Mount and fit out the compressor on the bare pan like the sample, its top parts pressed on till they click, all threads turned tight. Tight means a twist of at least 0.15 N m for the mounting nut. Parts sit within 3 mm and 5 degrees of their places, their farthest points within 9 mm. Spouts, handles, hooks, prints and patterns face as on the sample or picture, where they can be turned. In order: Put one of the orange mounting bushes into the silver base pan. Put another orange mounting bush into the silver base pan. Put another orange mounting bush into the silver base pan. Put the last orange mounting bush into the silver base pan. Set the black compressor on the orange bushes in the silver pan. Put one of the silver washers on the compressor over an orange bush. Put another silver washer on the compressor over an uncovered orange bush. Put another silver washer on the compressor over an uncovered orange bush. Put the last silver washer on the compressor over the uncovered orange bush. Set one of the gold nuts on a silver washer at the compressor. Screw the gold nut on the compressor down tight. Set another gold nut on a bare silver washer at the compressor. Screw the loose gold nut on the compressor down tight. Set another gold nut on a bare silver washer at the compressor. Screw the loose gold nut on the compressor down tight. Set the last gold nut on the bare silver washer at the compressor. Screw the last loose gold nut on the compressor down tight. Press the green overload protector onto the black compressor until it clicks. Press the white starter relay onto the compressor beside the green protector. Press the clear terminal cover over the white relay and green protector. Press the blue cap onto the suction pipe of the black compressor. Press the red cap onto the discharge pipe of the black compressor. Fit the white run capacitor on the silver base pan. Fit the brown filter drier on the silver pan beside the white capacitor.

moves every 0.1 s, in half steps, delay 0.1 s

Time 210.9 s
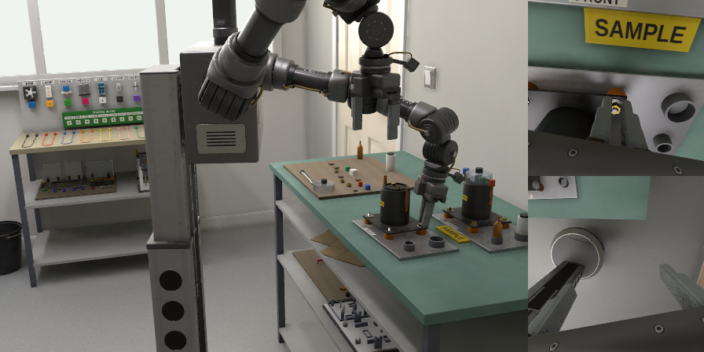C516 R559572571500600500547500412110e519486525 L611658657482598499504500400012e573566685

L498500499500554500500
L498500499500552500500
L498500499500552500500
L498500499500552500500
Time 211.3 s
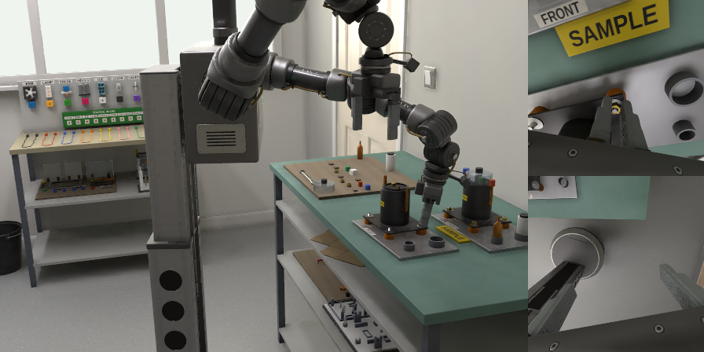C516 R559572571500600500547500412110e519486525 L611658656483598505468500405012e571565680

L498500499500552500500
L497500501500552500500
L497500501500552500500
L497500501500552500500
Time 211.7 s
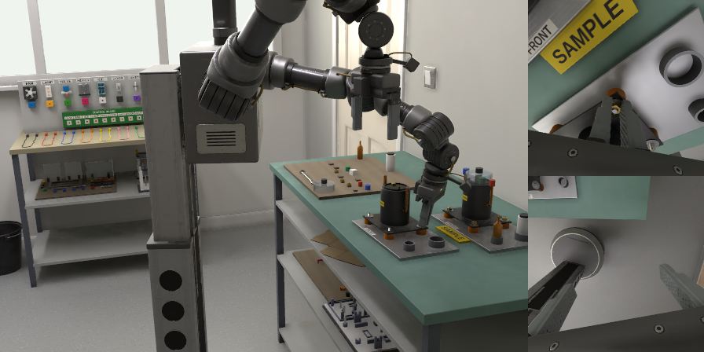C516 R559572571500600500547500412110e519486525 L611658656486598510441500420012e571563678

L497500501500548500514e499496497
L497500501500534500500
L497500501500510500500
L501500503500460500500
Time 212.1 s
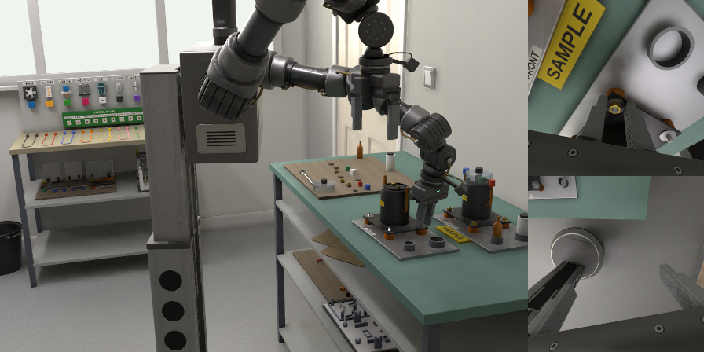C516 R559572571500600500547500412110e519486525 L611658656489598514421500439026e571562678

L503500503500412500500
L503500503500386500500e502524516
L502500505502382501500e511506535
L501500507502400501500
